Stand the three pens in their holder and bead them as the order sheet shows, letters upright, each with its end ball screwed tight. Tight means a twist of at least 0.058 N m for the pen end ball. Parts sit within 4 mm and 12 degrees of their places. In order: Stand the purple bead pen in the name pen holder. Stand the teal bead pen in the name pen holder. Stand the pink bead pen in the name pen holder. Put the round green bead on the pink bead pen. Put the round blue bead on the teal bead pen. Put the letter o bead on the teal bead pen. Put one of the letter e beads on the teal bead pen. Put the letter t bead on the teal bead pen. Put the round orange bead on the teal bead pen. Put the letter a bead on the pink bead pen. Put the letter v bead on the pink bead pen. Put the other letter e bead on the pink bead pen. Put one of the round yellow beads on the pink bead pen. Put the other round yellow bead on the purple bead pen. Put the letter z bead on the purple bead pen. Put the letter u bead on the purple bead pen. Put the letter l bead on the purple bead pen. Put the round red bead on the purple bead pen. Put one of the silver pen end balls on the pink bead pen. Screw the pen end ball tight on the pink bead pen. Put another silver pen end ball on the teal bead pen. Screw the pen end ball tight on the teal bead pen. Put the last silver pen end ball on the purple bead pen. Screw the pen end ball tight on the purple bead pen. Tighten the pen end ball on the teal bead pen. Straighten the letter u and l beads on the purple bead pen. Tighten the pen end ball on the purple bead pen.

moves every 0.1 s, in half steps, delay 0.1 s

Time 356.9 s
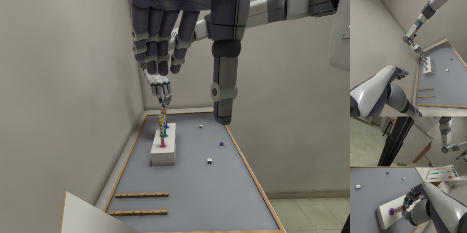C523 R484555420500600498574499432021t515529624i524564625m506564625r490540566l479539559e539486443 L504511298489597523540526412096t515512623i521394624m504394625r487393622l472396602e564516217

R497498501504390501500
R497500501504406500500t500505500i500495500m500494500e470486453
R499498502504446500500t500505500i500495500m500494500
R499498502t500504500i500495500m500494500
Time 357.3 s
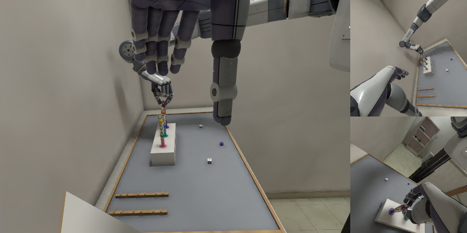C523 R483554420500600499599500489008t515535624i524559626m506557626r490540566l479539559e533484434 L504511298489597523540526412096t515512623i521394624m504394625r487393622l472396602e564516217

Rt500505500i500494500m500494500
R499500502500518500500t500501499i500497499m500499499
R499502502500560500500t501507498i499498499m500497498r500500499
R499502502500596500500t501513496i498496498m500495497r500500497l500500498
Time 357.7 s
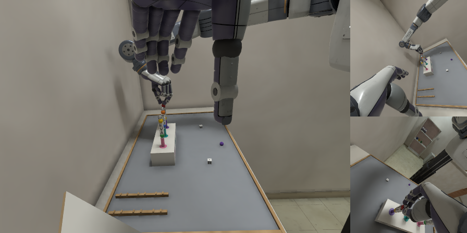C523 R483554420500600500596500471005t515535625i524555625m506555626r490540566l479539559e534485435 L504511298489597523540526412096t515512623i521394624m504394625r487393622l472396602e564516217

R501500503500608500500t502516494i498494497m500493496l501500497e543504563
R503500503500610500500t502515495r500500497
R503500503500614500500t502514495r500500497l501501498e571496586
R502500501500612500500r500500497l501500498
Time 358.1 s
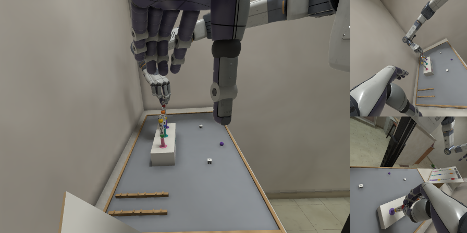C523 R483554421500600500545500411003t515537624i524556625m507555625r490540562l479540556e545486450 L504511298489597523540526412096t515512623i521394624m504394625r487393622l472396602e564516217

R502500501499612502500r500500497l500500498e592486581
R502500501499610502500
R502500501499608502500r500501497l500500498
R503498499499602502500e565468543
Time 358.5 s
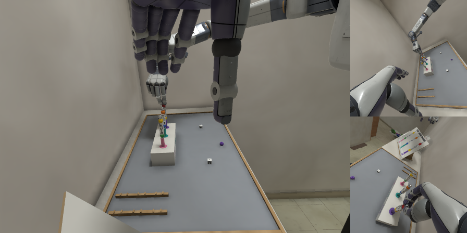C523 R484554421501600501464501407003t515537624i524556625m507555625r490540559l479540554e563483465 L504511298489597523540526412096t515512623i521394624m504394625r487393622l472396602e564515217

R501498498499582502500l500501498
R501500498499568502500
R501500498499560502500r499501499l500501499
R501500498499556502500e511476504
